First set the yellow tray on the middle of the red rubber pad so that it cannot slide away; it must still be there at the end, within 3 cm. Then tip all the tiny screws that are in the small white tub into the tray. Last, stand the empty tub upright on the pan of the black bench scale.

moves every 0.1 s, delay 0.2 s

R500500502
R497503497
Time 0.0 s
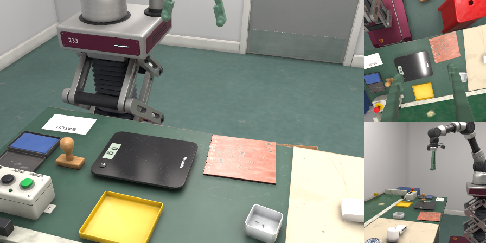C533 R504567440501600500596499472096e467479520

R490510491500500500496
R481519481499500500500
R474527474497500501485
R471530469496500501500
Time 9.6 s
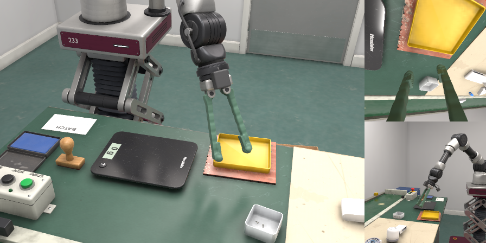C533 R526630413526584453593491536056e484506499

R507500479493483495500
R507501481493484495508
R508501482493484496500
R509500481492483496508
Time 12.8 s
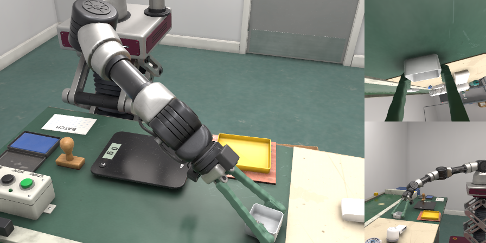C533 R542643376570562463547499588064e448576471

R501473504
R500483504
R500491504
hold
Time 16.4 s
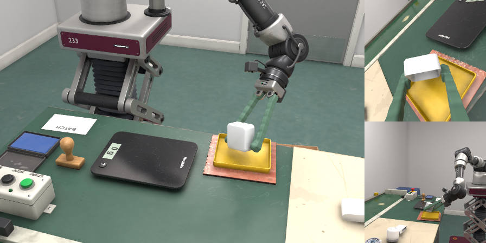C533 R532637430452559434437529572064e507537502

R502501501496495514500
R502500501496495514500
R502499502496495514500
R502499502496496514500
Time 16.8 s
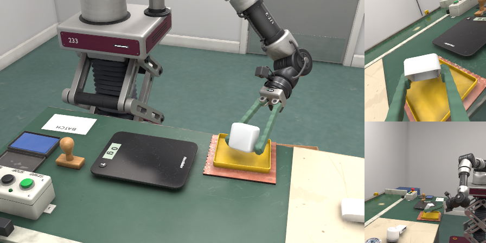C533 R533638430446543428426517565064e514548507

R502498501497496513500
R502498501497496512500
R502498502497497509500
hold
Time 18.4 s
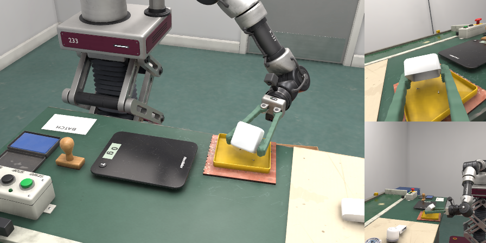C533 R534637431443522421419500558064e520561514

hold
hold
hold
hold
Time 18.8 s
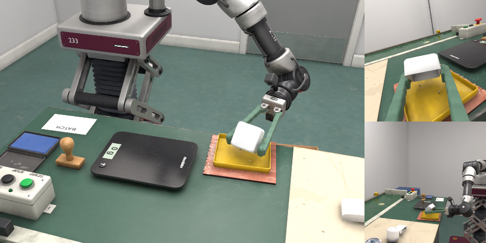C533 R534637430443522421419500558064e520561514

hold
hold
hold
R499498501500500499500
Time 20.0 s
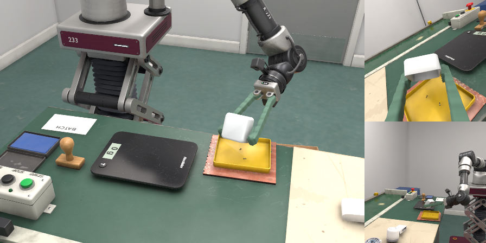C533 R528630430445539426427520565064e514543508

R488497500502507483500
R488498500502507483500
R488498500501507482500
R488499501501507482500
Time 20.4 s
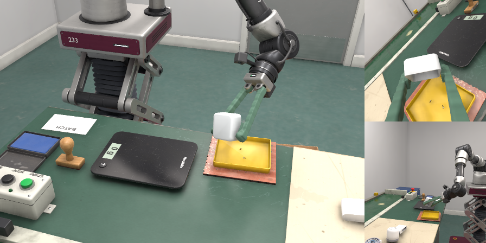C533 R523629430450554432441536572064e506531503

R488499501502507483500
R488500500502506483500
R488500500502506482500
R488500501502507482500e466488484
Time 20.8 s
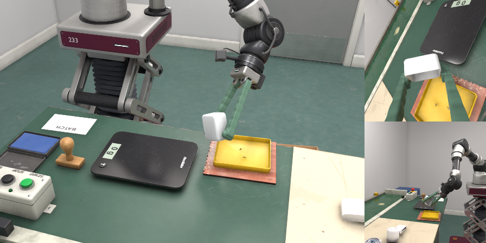C533 R518629429459567438461548578064e496520499

R489500500501507483500
R489500500501506483500
R489499500501506482500
R489500501502506482500
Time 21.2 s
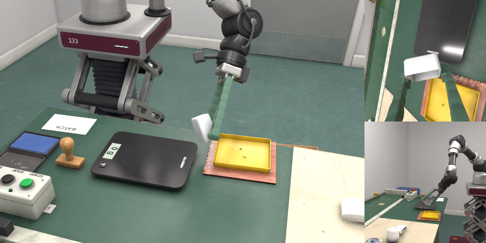C533 R512630429473577443483555582064e484512496

R489501500502506483500
R488500500501506483500
R488500501501507482500
R488500500501507482500
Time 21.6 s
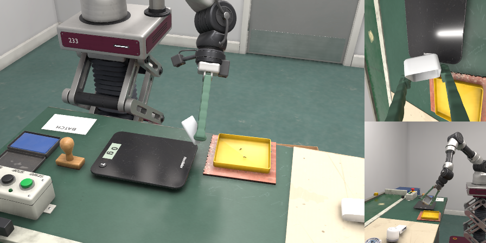C533 R507630428489583446506555583064e473504495

R489500500502506482500
R489500500502506483500e458506483
R488500501501506483500e452511481
R488501500501506482500
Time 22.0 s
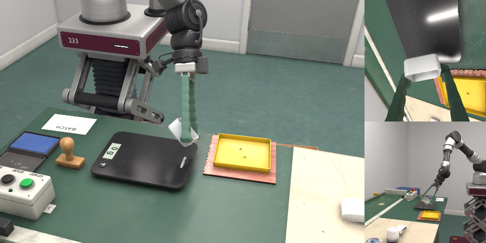C533 R503629427507585448529549583064e460500493

R489501500501506482500
R489500500501506482500
R490500500501506482500
R489501500501506482500
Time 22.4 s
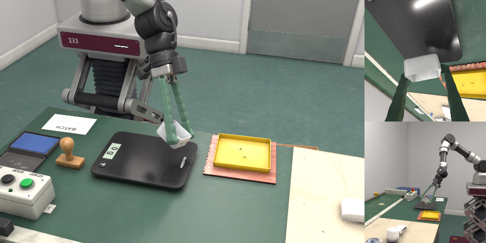C533 R497630427523582448548537579064e439503487

R489501499500506482500
R490502500500506482500
R489503500501506481500e428564500
R488505499501506482500e428576506
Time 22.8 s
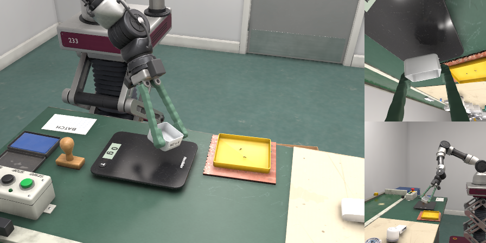C533 R492630426539574446564521574064e412516483

R487511498500506484500e438580511
R489518500499504487500e456576513
R494519501499502492500e472560511
R498515501e489539505
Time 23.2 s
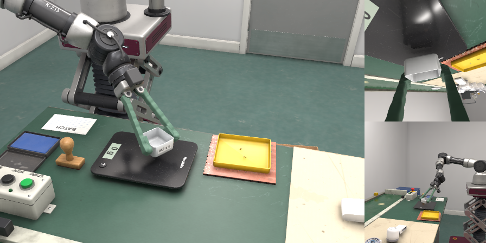C533 R487634425551564443573503568064e384543486

R501509502e498519501
Re503507498
hold
hold
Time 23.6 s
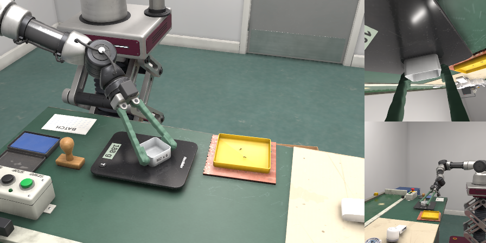C533 R486639425553561442574499567064e376561489

R501500501500500501517
hold
hold
hold
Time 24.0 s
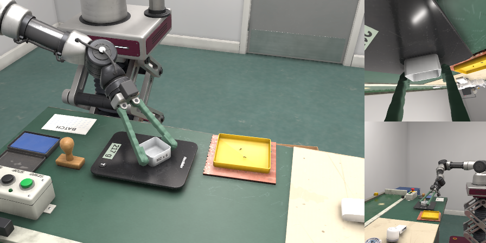C533 R486639425553562442574500567078e376561489

R500499502
R498492504e496503503
R496484507500500500508e490502507
R493473511e486497510
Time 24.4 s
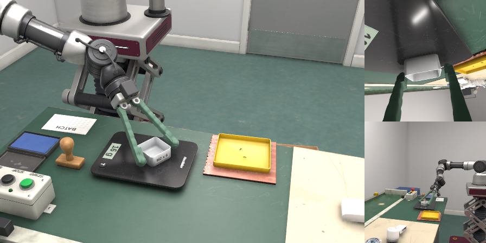C533 R486639425553562442574500567081e376561489

R490466514500500500513
R489459514
R490463514
R492470511
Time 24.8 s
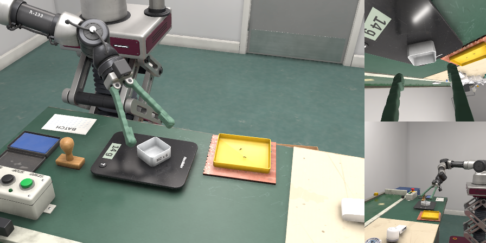C533 R481626430553562441574500567094e370558494

R495480508
R499490505
R501497503
hold
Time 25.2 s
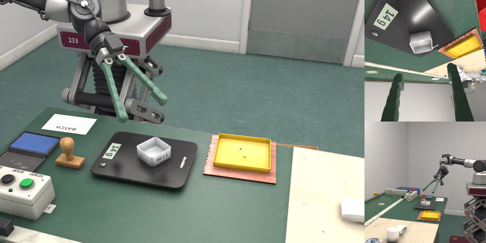C533 R478614433553562441574500567094e366545499

hold
hold
hold
R501500502
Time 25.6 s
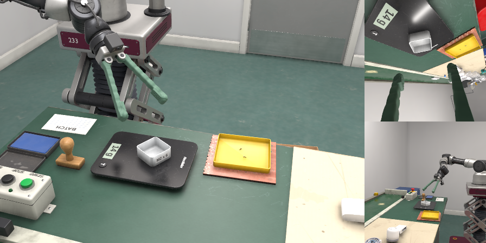C533 R478614434553562442574500567094e366544500

R502500502
hold
hold
hold
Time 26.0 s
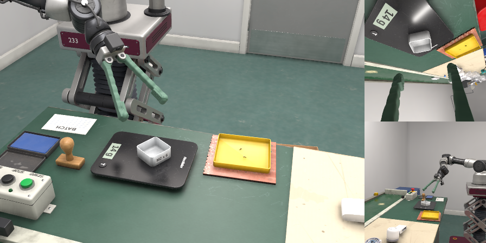C533 R478614434553562442574500567094e366544499

hold
hold
hold
hold
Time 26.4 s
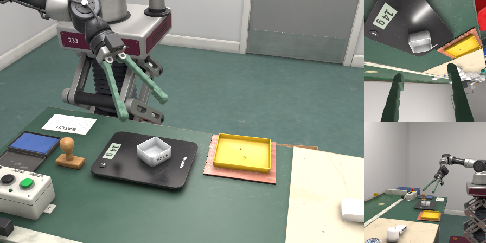C533 R478614434553562442574500567094e366544499

hold
hold
hold
hold
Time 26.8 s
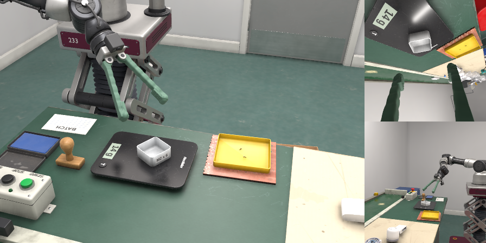C533 R478614434553562442574500567094e366544499

hold
hold
hold
hold
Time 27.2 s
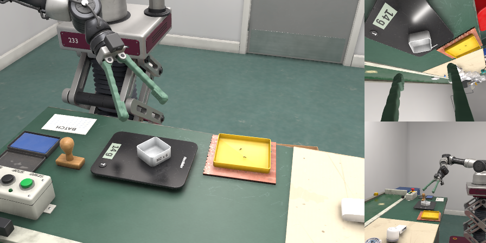C533 R478614434553562442574500567094e366544499

hold
hold
hold
hold
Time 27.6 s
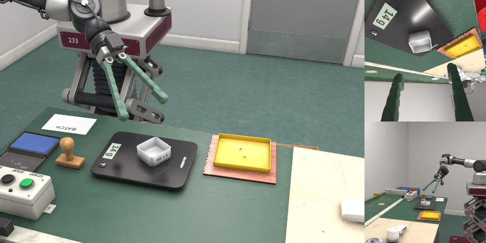C533 R478614434553562442574500567094e366544499

done
